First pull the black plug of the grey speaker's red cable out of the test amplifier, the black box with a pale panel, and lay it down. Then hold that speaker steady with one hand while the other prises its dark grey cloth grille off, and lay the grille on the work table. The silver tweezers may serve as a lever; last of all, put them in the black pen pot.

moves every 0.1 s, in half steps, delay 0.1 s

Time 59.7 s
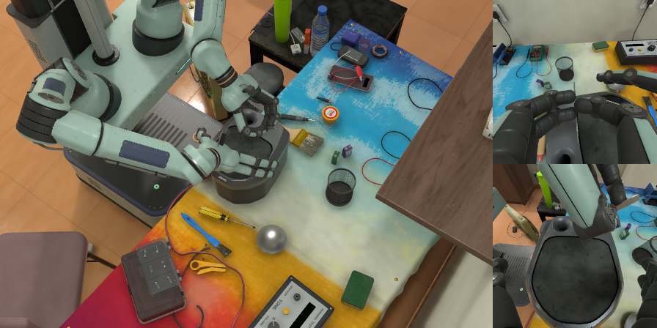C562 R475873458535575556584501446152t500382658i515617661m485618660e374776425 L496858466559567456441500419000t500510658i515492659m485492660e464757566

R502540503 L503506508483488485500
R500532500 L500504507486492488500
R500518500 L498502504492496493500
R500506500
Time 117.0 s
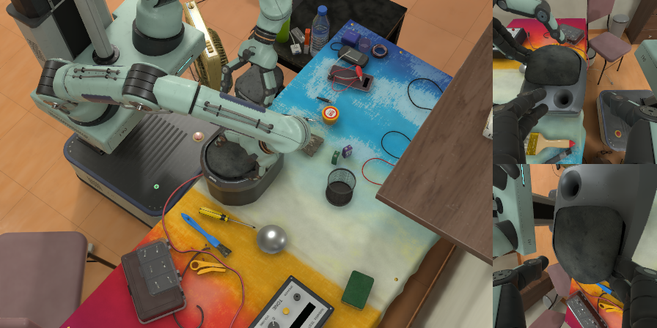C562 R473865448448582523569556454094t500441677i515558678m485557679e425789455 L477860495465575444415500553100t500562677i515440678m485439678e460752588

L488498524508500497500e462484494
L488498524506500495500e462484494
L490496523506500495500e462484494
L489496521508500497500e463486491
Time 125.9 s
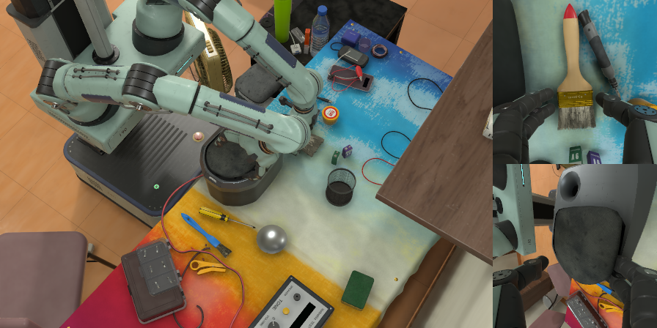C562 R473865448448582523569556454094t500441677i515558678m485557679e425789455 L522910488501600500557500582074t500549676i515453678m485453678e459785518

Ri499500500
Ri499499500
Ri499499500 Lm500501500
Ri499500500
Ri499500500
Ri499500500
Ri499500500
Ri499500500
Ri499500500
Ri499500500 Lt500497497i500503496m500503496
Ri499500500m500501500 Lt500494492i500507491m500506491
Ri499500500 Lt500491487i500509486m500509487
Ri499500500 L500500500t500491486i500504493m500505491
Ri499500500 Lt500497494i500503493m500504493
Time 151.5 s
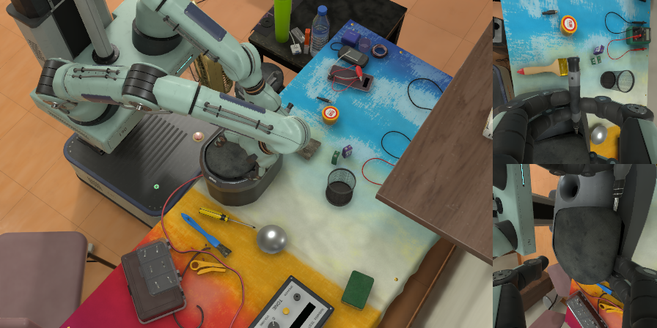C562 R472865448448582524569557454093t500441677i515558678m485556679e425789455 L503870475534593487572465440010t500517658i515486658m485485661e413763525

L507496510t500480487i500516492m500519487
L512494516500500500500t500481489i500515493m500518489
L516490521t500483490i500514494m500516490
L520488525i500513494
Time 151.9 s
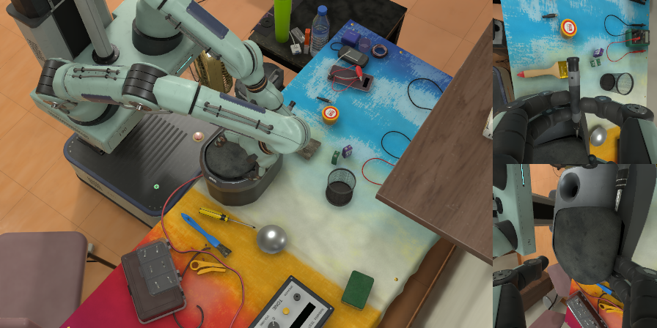C562 R472865448448582524569557454093t500441677i515558678m485556679e425789455 L506869477534593488572465440011t500518659i515485659m485485661e414762526

L522486529500498503500t500484490i500512494m500515490
L524486527500490507500i500512494m500513492
L524484524501482512500t500484491m500513493
L521484521504474515500i500511495
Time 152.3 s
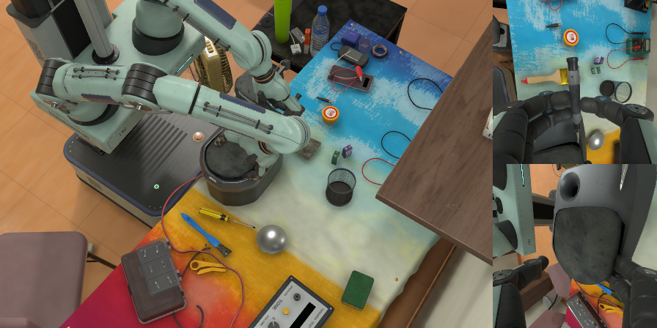C562 R472865448448582524569557454093t500441677i515558678m485557679e425789455 L510866483531595490578469445011t500518659i515485659m485486660e418761528

L520484520505470519500
L520484520506468521500
L523484520505468519500t500484490m500512493
L520488520503468518500
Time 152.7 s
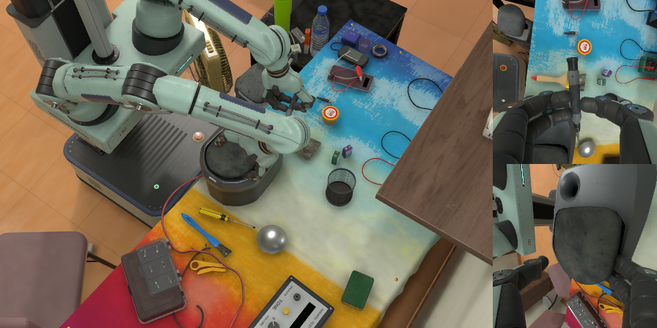C562 R472865448448582524569556454093t500441677i515558678m485557679e425789455 L514862488519598499591482464011t500518660i515485659m485486660e426764525

L517490519503466518500
L516494518502466516500m500512494
L515498519501466514500
L512502519501464512500
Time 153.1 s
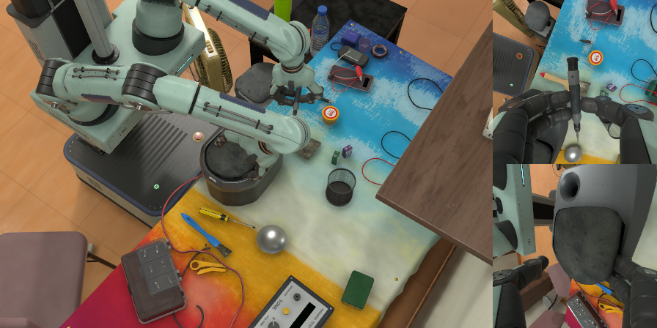C562 R472865448448582524569556454093t500441677i515558678m485557679e425789455 L517861492507600504599494487011t500518660i515485659m485486660e435767524

L510506520500464510500
L506512521499464506500
L505516519498462504500
L502520519498462501500
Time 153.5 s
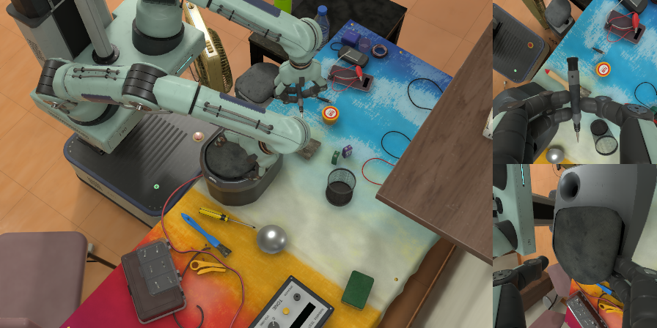C562 R472865448448582524569556454094t500441677i515558678m485557679e425789455 L519863496501600504599499515011t500518660i515485659m485486660e439769523

L499524518498462501500i500510496
L498524517497464500500
L499524518499464498500
L499524518499462498500
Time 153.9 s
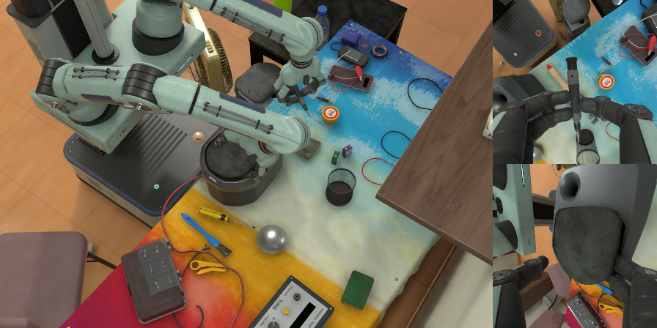C562 R472865448448582524569557454094t500441677i515558678m485557679e425789455 L519868500500600503591499541009t500517659i515485660m485486660e438770521

L498526517499462498500
L499526518499462498500
L498528517499462498500
L496528518499464498500
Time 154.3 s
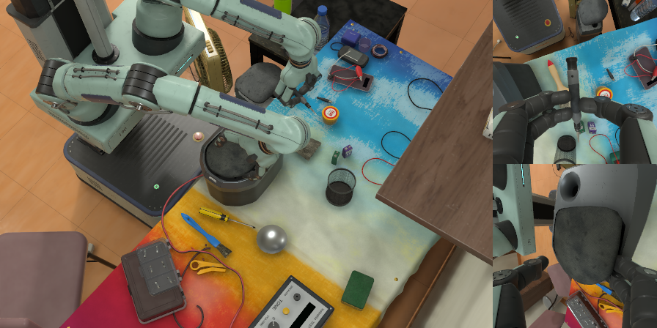C562 R472865448448582524569557454094t500441677i515558678m485557679e425789455 L518874503500600502576499565009t500517659i515485660m485486660e437772519

L498530517498464497500
L497534515496462495500
L497540515496462495500
L494546512495464494500
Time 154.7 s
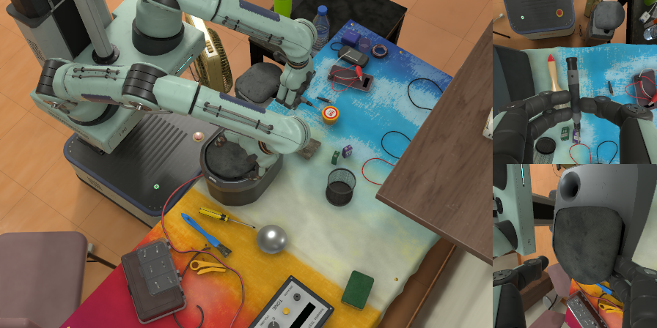C562 R472865448448582524569557454094t500441677i515558678m485557679e425789455 L518882506502600500556499583009t500517659i515485660m485486660e436775516

L495550509495466491500
L492556506493468488500
L491562505493468485500
L491564502493472485500
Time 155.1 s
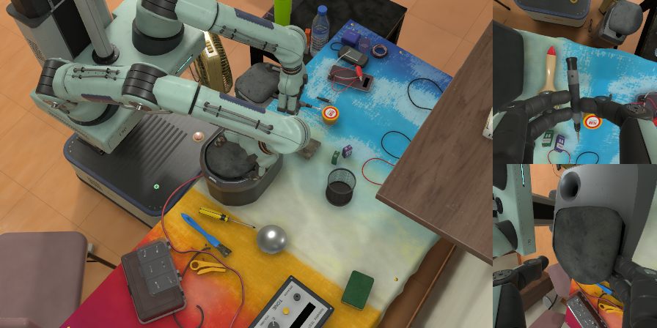C562 R472865448448582524569557454094t500441677i515558678m485557679e425789455 L516895508512599497531499595009t500517659i515485660m485486660e433779512

L491560502496474485500
L494546502496480488500
L496530501497488492500
L497514500499494496500
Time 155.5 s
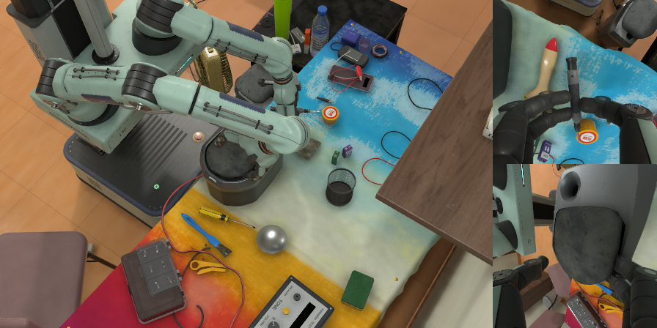C562 R472865448448582524569557454094t500441677i515558678m485557679e425789455 L516904508520598496520500598009t500517659i515485660m485486660e430783508

Ri500501500
L499500498
Rm499500500
hold
L500508500
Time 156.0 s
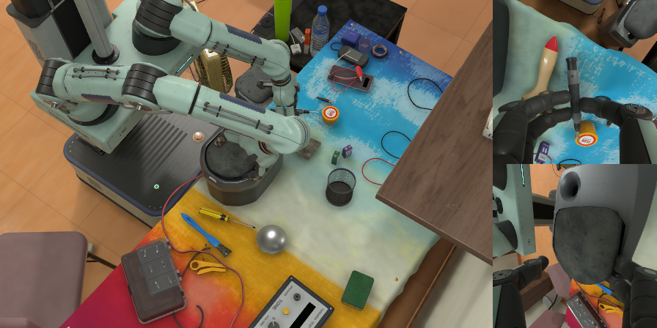C562 R472865448448582524569557454093t500441677i515558678m485556679e425789455 L515904508520598497519500598009t500517659i515485660m485486660e430784507

L500522500
L500532500
L500534500
L498526501
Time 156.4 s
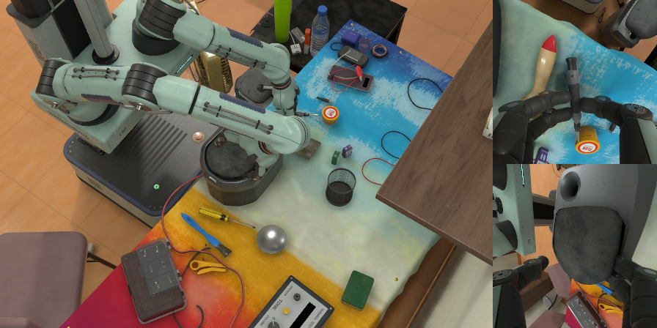C562 R472865448448582524569556454093t500441677i515558678m485556679e425789455 L515910508520598497519499598009t500517659i515485660m485486660e432787506

hold
hold
L500502500
L500502500499500498500
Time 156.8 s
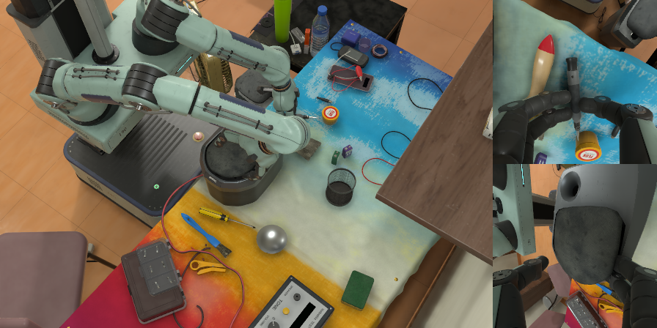C562 R472865448448582524569556454093t500441677i515558678m485556679e425789455 L515912508520598497519500598009t500517659i515485659m485485660e433787506

hold
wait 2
L500502500
L500506500
L500510500
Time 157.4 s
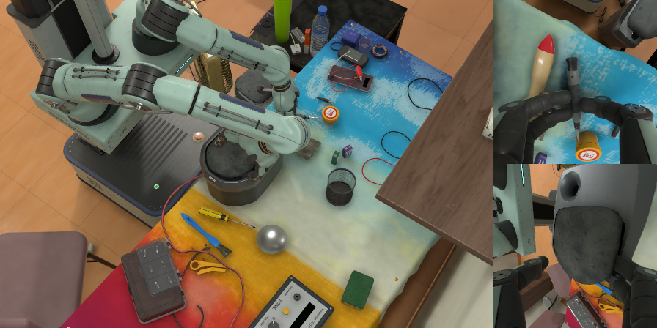C562 R472865448448582524569557454093t500441677i515558678m485556679e425789455 L515912508520598496519500598009t500517659i515485659m485485661e433787506

L500512500
L500512500
L500500500500500500500
hold
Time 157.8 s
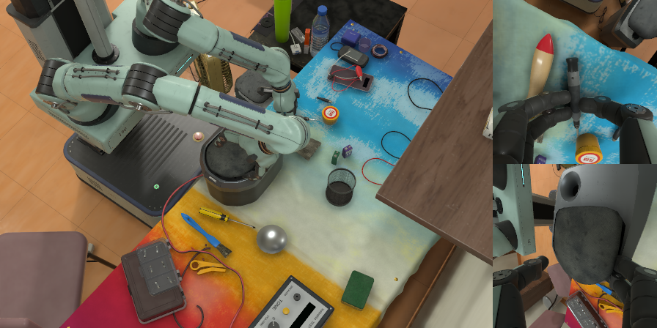C562 R472865448448582524569557454093t500441677i515558678m485556679e425789455 L515913508519598496519500598010t500517659i515485659m485485661e434788506

Lt500486491i500510497m500514491
hold
hold
hold
L500502500501500502500
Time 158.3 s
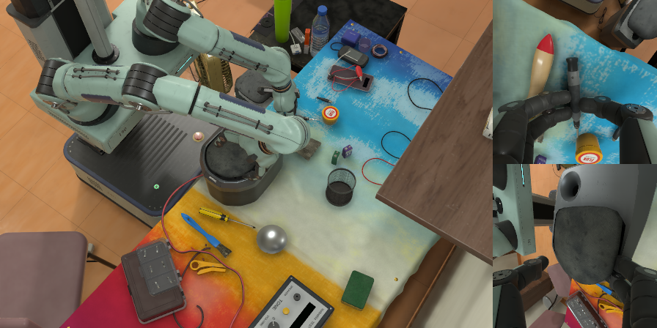C562 R472865448448582524569557454093t500441677i515558678m485556679e425789455 L515913508519598496519500598010t500517659i515485659m485485661e434787506

L500504500501500504500
L501508502500500507500
L500508500500500507500
L502506499501500504500
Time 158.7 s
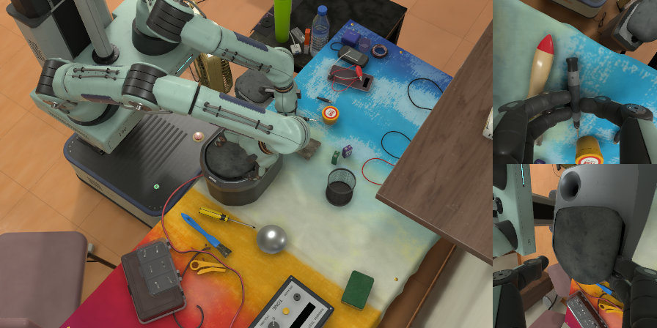C562 R472865448448582524569557454093t500441677i515558678m485556679e425789455 L515914508515599497519500598010t500517659i515485659m485485661e437788506

L500504500
L500504500500500500500
hold
hold
L500500500
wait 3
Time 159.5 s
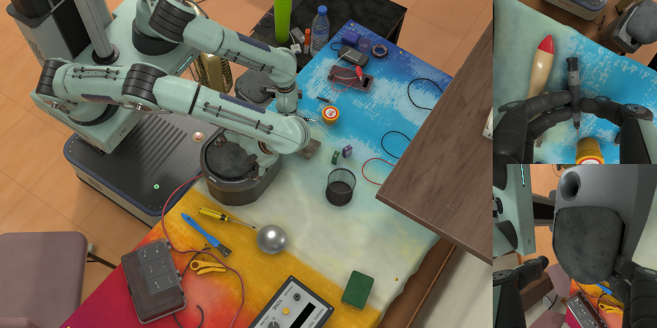C562 R472865448448582524569557454093t500441677i515558678m485556679e425789455 L515913508513599498519500598010t500517659i515485659m485485661e437789506

L500500500500500500500
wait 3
Lt500490494i500506498m500510493
Lt500497498i500502499m500503498
Lt500501500i500500501m500499500
Li500499500
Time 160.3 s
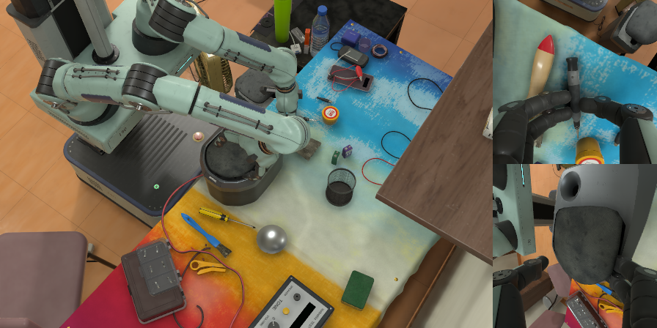C562 R472865448448582524569557454093t500441677i515558678m485556679e425789455 L515913508513599498519500598011t500517659i515485659m485485661e437789506

Lt500501500m500499500
Lt500501500i500499500m500499500
Lt500504500i500497500m500496500
Lt500508500i500492500m500492500
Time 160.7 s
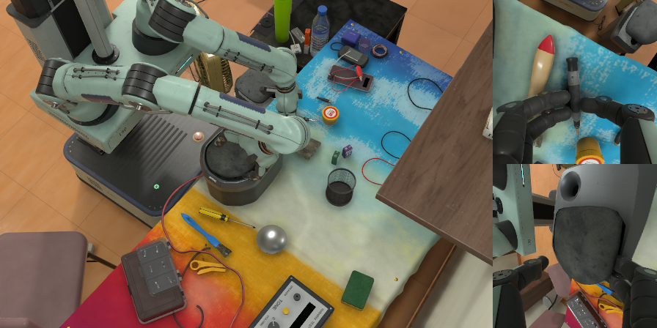C562 R472865448448582524569557454093t500441677i515558678m485556679e425789455 L515913508513599498519500598013t500519659i515483660m485483661e437789506

Lt500509500i500490500m500493499
Lt500504500i500494500
hold
hold
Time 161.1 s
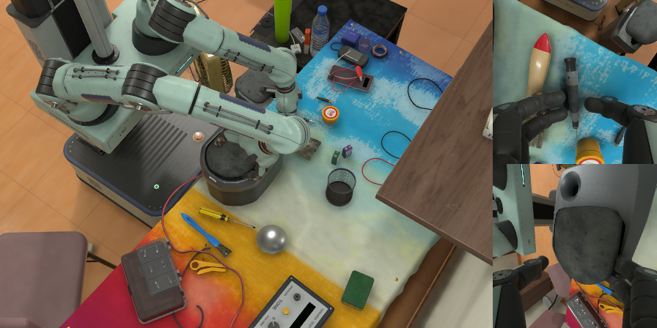C562 R472865448448582524569557454093t500441677i515558678m485556679e425789455 L515914508513599498519500598029t500527659i515475660m485476660e437789506

Lt500499500
Li500501500
hold
hold
L500486500
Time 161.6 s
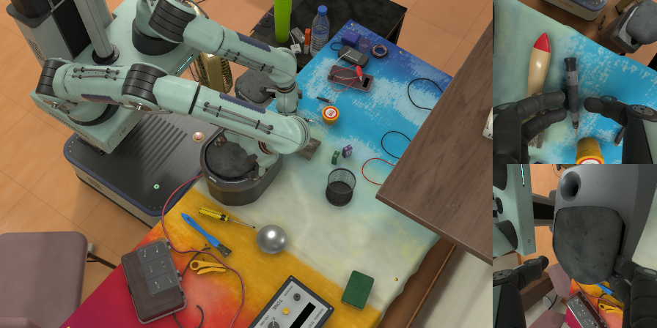C562 R472865448448582524569557454093t500441677i515558678m485556679e425789455 L515913508513599498519500598028t500526659i515476660m485476660e437789506

L500472500498498501500
L500454500496492505500
L500442500496488511500
L499434498493482518500
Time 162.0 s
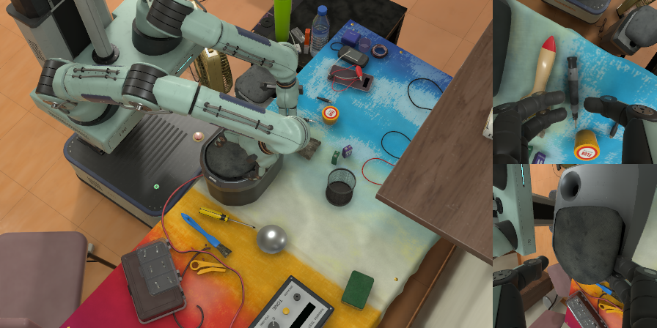C562 R472865448448582524569557454093t500441677i515558678m485556679e425789455 L515905508510599496514503599028t500526659i515476660m485476660e436783509

L496434498493476523500
L497436500492474526500
L499438498492474526500
L499438498491472525500
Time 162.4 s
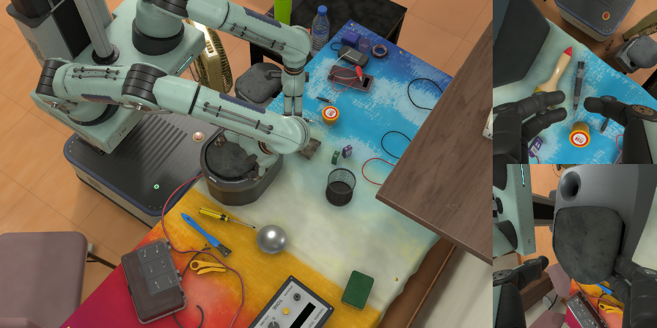C562 R472865448448582524569557454093t500441677i515558678m485556679e425789455 L514891507494599491495509599028t500526659i515476660m485476660e442776517

L496440495490472526500
L493444490490474526500
L490450487491474527500
L485454484491474527500
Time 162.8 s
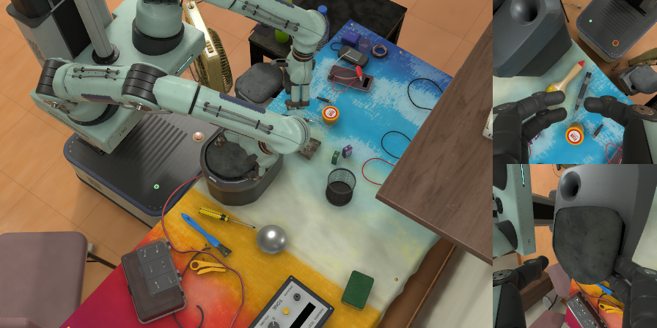C562 R472865448448582524569557454093t500441677i515558678m485556679e425789455 L512878505477595480471513595028t500526659i515476660m485476660e449770526

L484456482490472526500
L479460476490472526500
L476464476491474525500
L475466471491474525500
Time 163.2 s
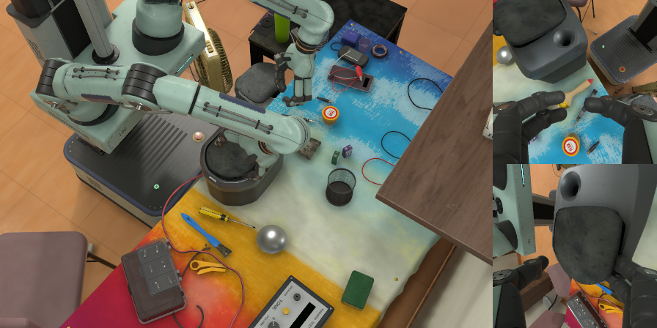C562 R473865448448582524569557454093t500441677i515558678m485556679e425789455 L508870501467590470453512587028t500526659i515476660m485476660e453766534

L474468470490474526500
L474470470490474526500
L471470469490472526500
L469472466490472526500e503488520
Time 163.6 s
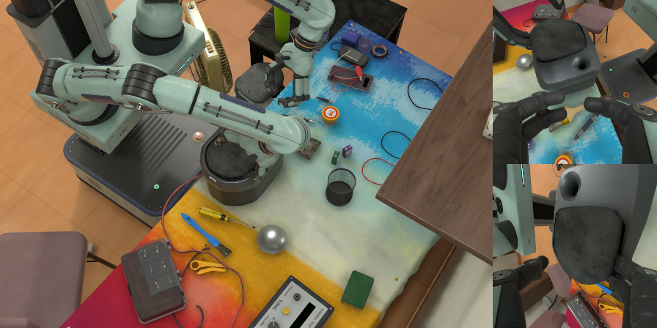C562 R472865448448582524569557454093t500441677i515558678m485556679e425789455 L501863493459579455432507573028t500526659i515476660m485476660e455763540

L465478461490474526500
L457498450493480520500
L453518445495486514500
L461526452
